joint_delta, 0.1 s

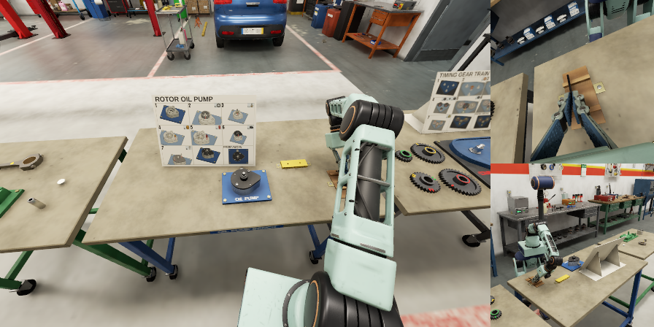R joints 8 63 4 55 -26 98 -14, 522 -159 31, -59 -32 -74, -29 94 -17, 4. Torso joints 317. Base. Head 12 48. Camera -3 151 601, 66 14 -74, 21 -98 0

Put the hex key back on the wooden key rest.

R500500500500500500500515 B500500500 E499500
